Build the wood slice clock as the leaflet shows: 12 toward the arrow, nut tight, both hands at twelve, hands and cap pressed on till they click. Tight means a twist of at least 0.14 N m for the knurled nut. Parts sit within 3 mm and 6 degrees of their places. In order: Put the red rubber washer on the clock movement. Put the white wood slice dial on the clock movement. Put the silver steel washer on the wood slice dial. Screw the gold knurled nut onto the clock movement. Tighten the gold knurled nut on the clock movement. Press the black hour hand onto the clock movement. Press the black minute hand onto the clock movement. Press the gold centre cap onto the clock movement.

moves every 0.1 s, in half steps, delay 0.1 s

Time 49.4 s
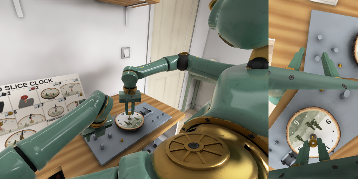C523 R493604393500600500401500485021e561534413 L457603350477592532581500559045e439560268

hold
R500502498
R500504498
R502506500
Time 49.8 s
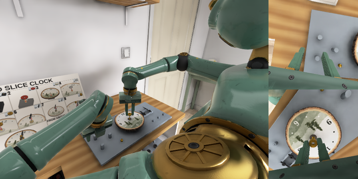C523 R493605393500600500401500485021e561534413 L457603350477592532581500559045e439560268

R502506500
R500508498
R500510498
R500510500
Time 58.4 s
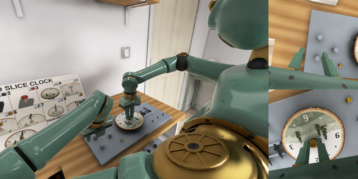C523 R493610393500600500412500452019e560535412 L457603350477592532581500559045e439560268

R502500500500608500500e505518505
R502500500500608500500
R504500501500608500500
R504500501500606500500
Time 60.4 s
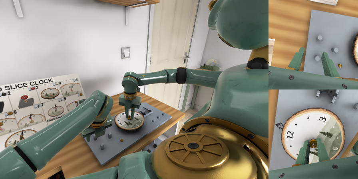C523 R493610394499600500589501454019e564555413 L457603350477592532581500559045e439560268

R501500496498608500500
R500500498498608500500
R500500500500600500500
R500500500500580500500
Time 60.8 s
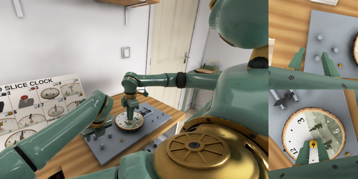C523 R493611394500600500527500404019e564561412 L457603350477592532581500559045e439559268

R500500500500554500500
R500500500500528500500
hold
hold
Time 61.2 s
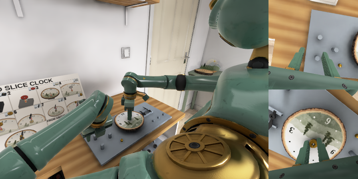C523 R493611394500600500492500400019e563562411 L457603350477592532581500559045e439559268

R500500500500500500514
R500500500500500500511
hold
hold
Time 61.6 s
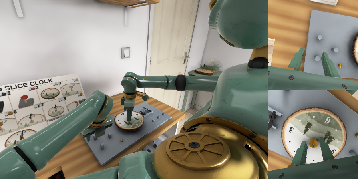C523 R493611394500600500492500400030e563562411 L457603350477592532581500559045e439559268

R502498498500496500500
R502498498500480500500
R500498500500460500500
R500500500500430500500
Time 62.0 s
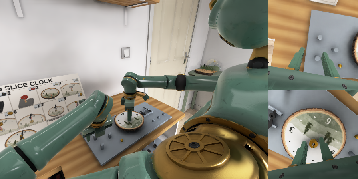C523 R493611393500600500503500400030e563561411 L457603350477592532581500559045e439559268

R502500498500404500500
R500498498500394500500
R500498500500394500500
R502498500500394500500
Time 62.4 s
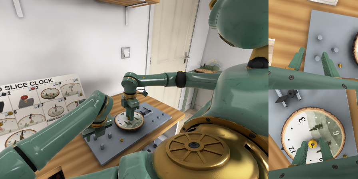C523 R493611393500600500569500428030e563555413 L457603350477592532581500559045e439559268

R502498500500394500500
R500498498500394500500
R500498498500394500500
R500498500500394502500e501486504
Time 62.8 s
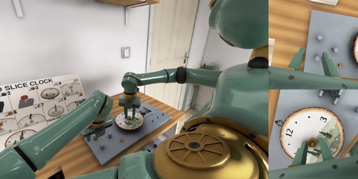C523 R493611393501600500600499501030e563550413 L457603350477592532581500559045e439559268

R500498500500392502500
R502500500500394500500
R500498498502394500500
R500498498500394500500
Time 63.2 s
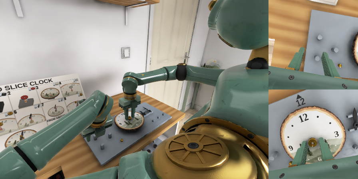C523 R493611394500600500567500574030e562546414 L457603350477592532581500559045e439560268

R502498500500394500500
R502500500500394500500
R500498498500394500500
R500498498500392500500
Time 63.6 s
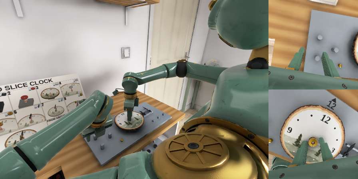C523 R493611394500600500491500600030e562541413 L457603350477592532581500559045e439560268

R500498500500392500500
R500500500500394500500
R500498498500392500500
R502498498500394500500
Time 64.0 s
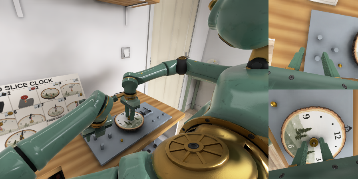C523 R493611394500600500421500561030e561538413 L457603350477592532581500559045e439560268

R502498500500394500500
R500500500500392500500
R500500498500392500500
R500498498500394500500
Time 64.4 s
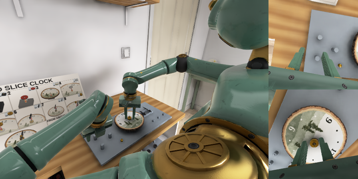C523 R493611394500600500402500483030e560535412 L457603350477592532581500559045e439560268

R502498498500398500500
R502498500500422500500
R500498500500452500470
R500500500500476500500
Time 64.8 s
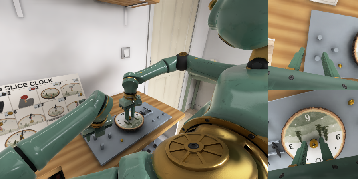C523 R493611394500600500433500426030e560533412 L457603350477592532581500559045e439560268

R500500500500496500500
R500500500500520500500e502510502
R502500500500542500500
R502500498500572500500
